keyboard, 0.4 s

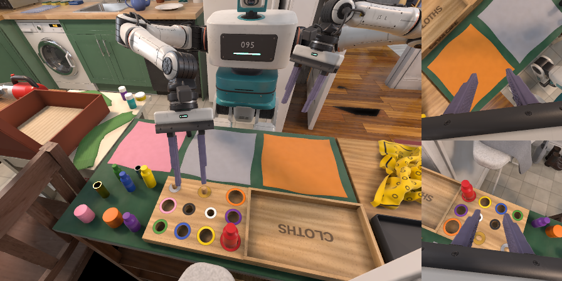R -66 393 269, 4 81 -58, -100 0 -6, 50. L 260 375 537, -25 94 -23, -68 0 73, 62. Base. Camera 553, -3 70 71, 100 5 0

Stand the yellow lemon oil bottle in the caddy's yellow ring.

R> a65 w50 e2
